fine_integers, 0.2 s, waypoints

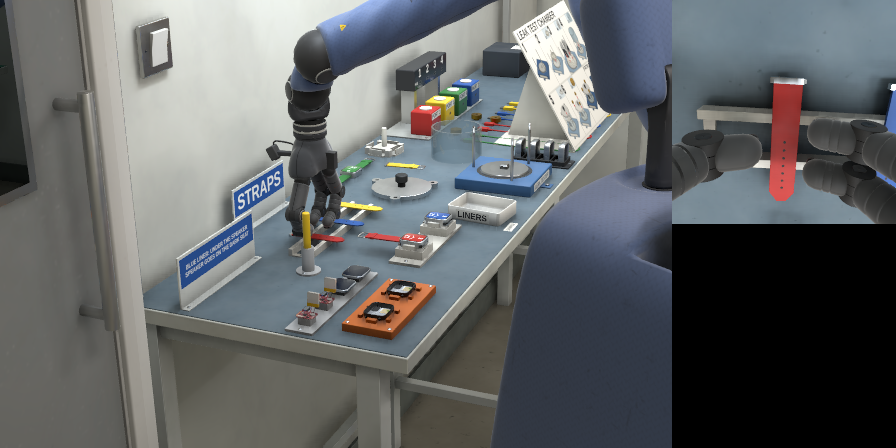R 860 -42 28, 0 0 -100, 49 -87 0, 28, tips 0 -26 159, 15 25 161, -15 24 160. Base. Camera -744 993 768, 77 -52 -36, -57 -82 -3
85999,-4211,2808,-30387,-7946,15,2836,0,-2647,15903,1517,2464,16055,-1517,2413,16026,0,0,0

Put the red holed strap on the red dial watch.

86117,-4150,2149,-30409,-7877,-25,1976,0,-2119,15782,1517,1978,15936,-1517,1997,15907,-19,-1,3
